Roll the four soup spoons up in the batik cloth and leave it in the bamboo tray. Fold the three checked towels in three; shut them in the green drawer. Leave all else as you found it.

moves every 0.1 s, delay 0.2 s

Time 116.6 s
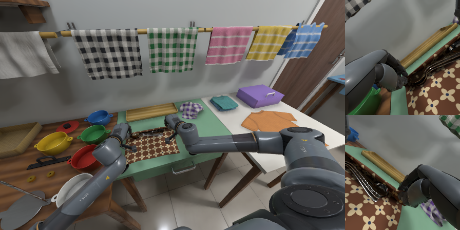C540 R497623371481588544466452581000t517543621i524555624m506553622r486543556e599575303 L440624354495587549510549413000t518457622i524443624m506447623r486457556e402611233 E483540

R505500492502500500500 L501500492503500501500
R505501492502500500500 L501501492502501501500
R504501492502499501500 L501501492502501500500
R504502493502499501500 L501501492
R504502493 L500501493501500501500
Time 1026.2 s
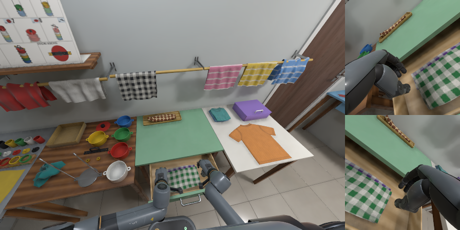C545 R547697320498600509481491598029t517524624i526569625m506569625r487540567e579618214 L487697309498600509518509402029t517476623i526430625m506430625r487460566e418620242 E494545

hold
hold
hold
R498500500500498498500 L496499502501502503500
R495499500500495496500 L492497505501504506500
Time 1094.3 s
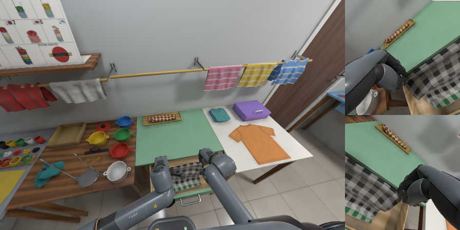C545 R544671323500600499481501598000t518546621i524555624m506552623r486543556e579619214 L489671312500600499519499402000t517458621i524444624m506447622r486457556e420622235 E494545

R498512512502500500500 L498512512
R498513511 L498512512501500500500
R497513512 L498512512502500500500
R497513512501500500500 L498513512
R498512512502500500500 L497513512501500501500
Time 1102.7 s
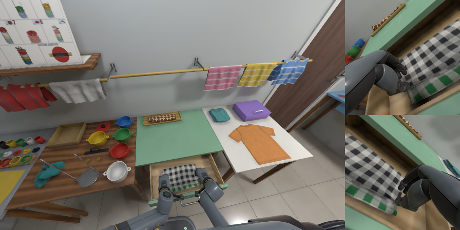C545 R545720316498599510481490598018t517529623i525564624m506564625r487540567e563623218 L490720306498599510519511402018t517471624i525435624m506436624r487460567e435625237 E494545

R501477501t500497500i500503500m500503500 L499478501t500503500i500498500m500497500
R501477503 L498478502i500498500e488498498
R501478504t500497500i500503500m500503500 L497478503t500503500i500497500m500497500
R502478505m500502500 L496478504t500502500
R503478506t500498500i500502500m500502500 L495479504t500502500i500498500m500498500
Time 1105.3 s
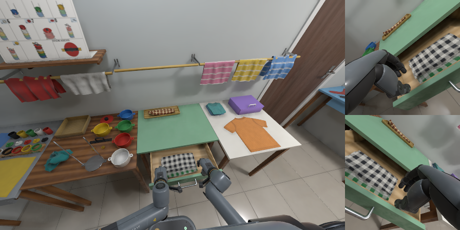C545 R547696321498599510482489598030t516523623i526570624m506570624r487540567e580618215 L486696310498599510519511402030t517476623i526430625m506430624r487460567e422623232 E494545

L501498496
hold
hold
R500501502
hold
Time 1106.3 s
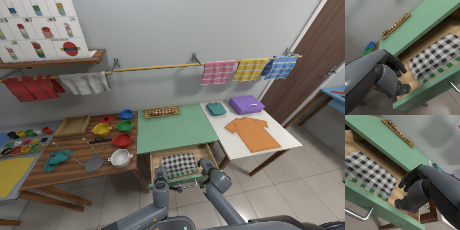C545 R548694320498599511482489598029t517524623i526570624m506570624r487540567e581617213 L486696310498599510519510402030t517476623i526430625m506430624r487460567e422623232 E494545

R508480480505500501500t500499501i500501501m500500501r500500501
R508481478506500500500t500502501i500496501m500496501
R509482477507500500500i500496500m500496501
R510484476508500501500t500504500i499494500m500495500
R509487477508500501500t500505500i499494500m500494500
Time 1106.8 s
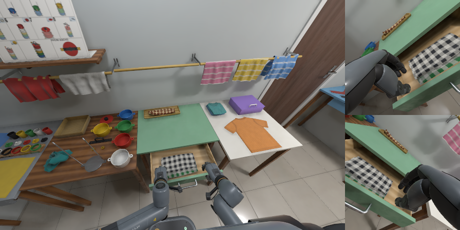C545 R551684310496598521482479596021t517528624i525566625m506565625r487540567e580610199 L486696310498599510519510402030t517476623i526430625m506430624r487460567e422623232 E494545

R508490480507500501500t500505500i499494500m500494500r500500499
R506493484505500501500t500505500i500495500m500495500
R504496489504500501500t500503499i500497499m500498499
R502498495t501509497i500494498m500495498r500500498
R501500498t500501500i500499500m500499500r500500501
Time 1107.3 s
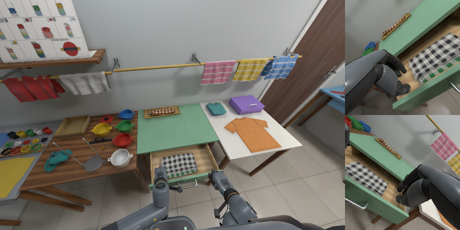C545 R555678300494594532482467593005t517535624i524557625m506557625r487541566e573601185 L486696310498599510519510402030t517476623i526430625m506430624r487460567e422623232 E494545

Ri500501501m500501501r500500501
Rm500502501
Ri500501500
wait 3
R500502500
R500505500e499505500 L500499500e499504499
R500507500e500508500 Le498507499
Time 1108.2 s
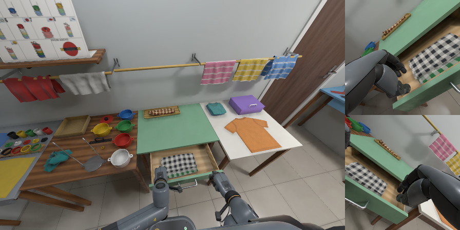C545 R555678299493594534482466592003t517537623i524557625m506556625r487541567e571600183 L486696310498599510519510402030t517476623i526430625m506430624r487460567e422623232 E494545

R500508500e500510500 Le497509499
R500510500e500511500 Le497510499
R500512500e500513500 Le497512498
R500514500e500515500 Le497514498
R500516500e500517500 Le496515498
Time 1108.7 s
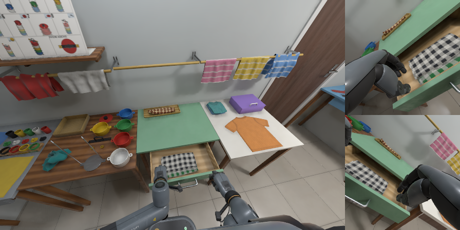C545 R555678299493594534482466592003t517537623i524557625m506556625r487541567e571600183 L486692310498599510518510402030t517476623i526430625m506430624r487460567e421622231 E494545

R500518500e500518500 L500499500e496517498
R500519500e500519500 Le497518498
R500520500e500520500 Le497519499
R500521500e500521500 Le497519499
R500521500e500521500 Le497520499
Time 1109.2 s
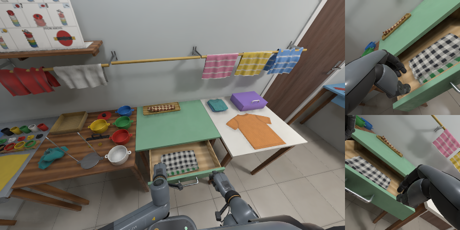C545 R555678299493594534482466592003t517537623i524557625m506556625r487541567e571600183 L486682310498599510518510402030t517476623i526430625m506430624r487460567e419622230 E494545

R500522500e500521500 Le498520500
R500522500e499521501 Le498520500
R500522500e499521501 L500500500e499520500
R500522500e499521500 Le499520500
R500521500e499521500 Le500520501
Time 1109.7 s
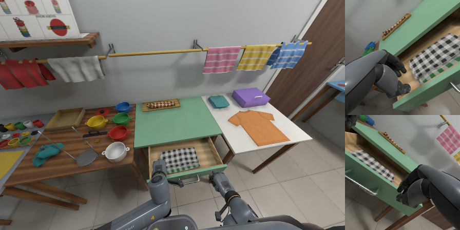C545 R555679299493594534482466592003t517537623i524557625m506556625r487541567e571601183 L486671310498599510518510402030t517476623i526430625m506430624r487460567e418621230 E494545

R500520500e500521500 L500500500e500520501
R499520500e500520500 Le500521502
R500519500e501520500 Le501521502
R500517500e502519499 Le501521503
R500516500e502518499 Le502521503
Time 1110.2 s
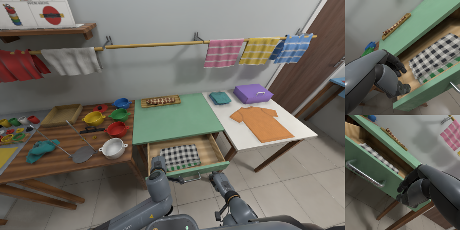C545 R555679299493594534482466592003t517537623i524557625m506556625r487541567e570601183 L486660310498599510518510402030t517476623i526430625m506430624r487460567e418621230 E494545

R500514500e501516499 L500500500e502517503
R500512500e500512500 Le501513502
R500510500e500510500 Le501510502
R500508500e500508500 L500501500e501509502
R500506500e500506500 Le501506501
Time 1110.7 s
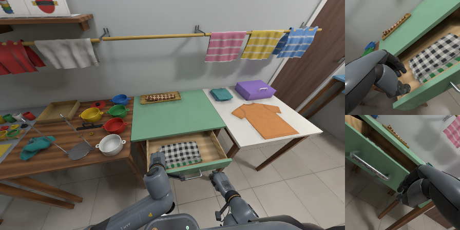C545 R555678299493594534482466592003t517537623i524557625m506556625r487541567e571600183 L486651310498599510518510402030t517476623i526430625m506430624r487460567e418621231 E494545

R500504500e500504500
R500502500e500502500
hold
hold
hold
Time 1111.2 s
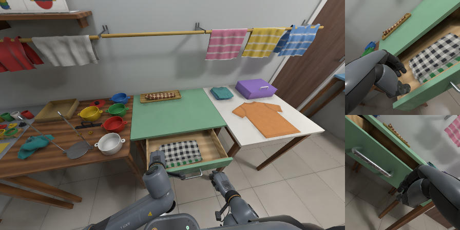C545 R555678299493594534482466592003t517537623i524557625m506556625r487541567e571600183 L486648310498599510518510402030t517476623i526430625m506430624r487460567e419621232 E494545

R500501502501500500500
R499501505503500500500
R498501508504500500500
R498501510505500501500
R499501510505500501500
R498501511505500501500
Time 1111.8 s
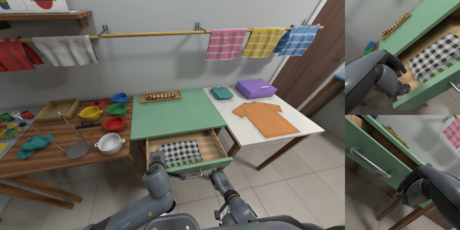C545 R555678301493593537482462591003t517537623i524557625m506556625r487541567e568602184 L486648310498599510518510402030t517476623i526430625m506430624r487460567e419621232 E494545

R498501511505500501500
R498501511505500501500
R498501511505500501500
R498501511505501501500
R499501510505501501500
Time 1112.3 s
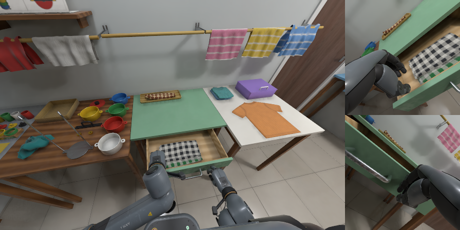C545 R553678307491589546483454587003t517537623i524557625m506556625r487541567e564606187 L486648310498599510518510402030t517476623i526430625m506430624r487460567e419621232 E494545

R498500511505500501500
R498500512505500501500
R498500513505500501500m500502500e489508511
R498500513505500500500
R497500512505500501500m500504501
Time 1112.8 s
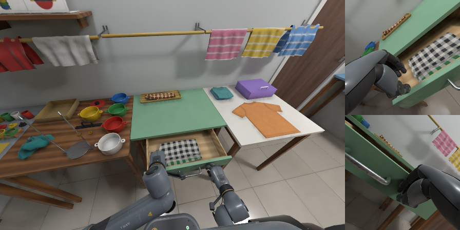C545 R552678313490583554485445582002t517537623i524557625m506554624r487541567e559610191 L486648310498599510518510402030t517476623i526430625m506430624r487460567e419621232 E494545

R497500513505500501500m500505502
R497500513505499501500m500506502
R497500513506499501500
R498500512506500501500m500506502
R497500512505500501500m500506503e499506510
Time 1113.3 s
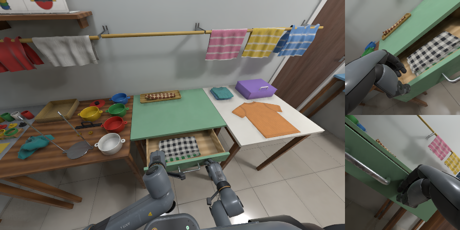C545 R551679320488578562486437576002t517537623i524557625m506554623r487541567e554614197 L486648310498599510518510402030t517476623i526430625m506430624r487460567e419621232 E494545

R497500513505500500500m500506503e502506510
R497500513505500500500e502506511
R497500513504500501500e501506511 L500500500
R497500513504500501500e502506511
R497500513504500501500
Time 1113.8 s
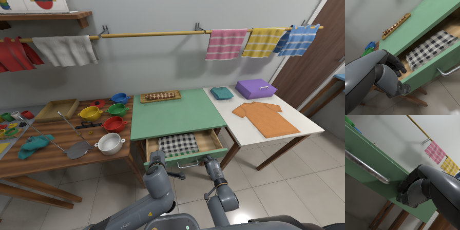C545 R550679327487571569487429570003t517537623i524557625m506557625r487541567e553617202 L486648310498599510518510402030t517476623i526430625m506430624r487460567e419621232 E494545

R497499513504499501500
R497499513504499500500e503505511
R497500513504500500500m500504501e504505511
R496500513504500501500e503504512
R496500513504500501500e501504513
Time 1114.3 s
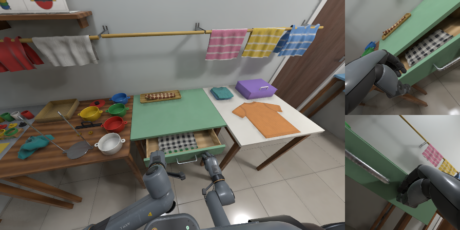C545 R549679333486565574488424564003t517537623i524557625m506557625r487541567e554620208 L486648310498599510518510402030t517476623i526430625m506430624r487460567e419621232 E494545

R497500512504500501500
R497500513503500500500
R497500513503500500500
R497500513504499501500
R497500513504499501500
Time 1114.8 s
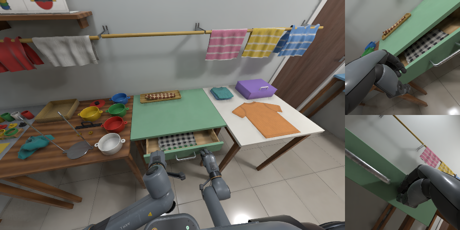C545 R547679340485559579489420558003t517537623i524557625m506557625r487541567e554623215 L486648310498599510518510402030t517476623i526430625m506430624r487460567e419621232 E494545

R497500513504500501500e504504514
R497500513504500500500m500503501e505504513
R497500513504500500500e503503514
R496500513503500501500
R496500513503499501500
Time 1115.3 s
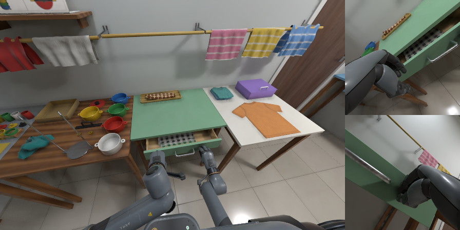C545 R546679346484553583490415552003t517537623i524557625m506557625r487541567e555625222 L486648310498599510518510402030t517476623i526430625m506430624r487460567e419621232 E494545

R496500513504499500500
R497500513504500500500
R497500513503500501500m500502501
R497500512503500501500
R497500511503500500500
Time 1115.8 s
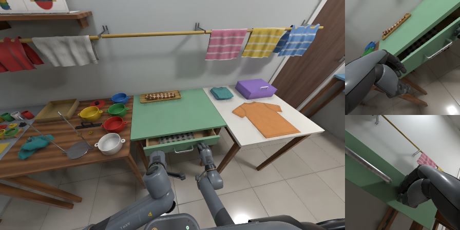C545 R545679352484547587491412546003t517537623i524556624m506557625r487541567e555626230 L486648310498599510518510402030t517476623i526430625m506430624r487460567e419621232 E494545

R497500508502500500500i500502501
R498500506i500503501m500502501
R499500504501499500500
Rm500501501
hold
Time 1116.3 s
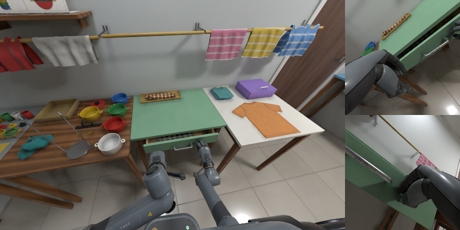C545 R544679357484543589492410542003t517537623i524555624m506557625r487541567e555626236 L486648310498599510518510402030t517476623i526430625m506430624r487460567e419621232 E494545

Ri500503501
hold
R499500502
R499500503m500501500
R498500505m500500499
R498500506501500501500
R498500506i500503500m500499500
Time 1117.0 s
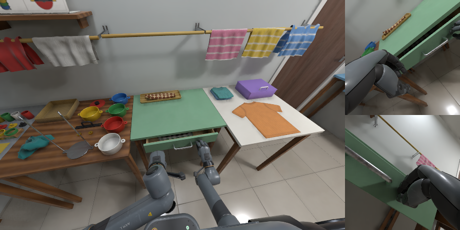C545 R544679358483542589492409541003t517537623i524556625m506557625r487541567e555626238 L486648310498599510518510402030t517476623i526430625m506430624r487460567e419621232 E494545

R498500507501500500500
R498501507i500504501
R498501506501500500500
R498500506
R498500507
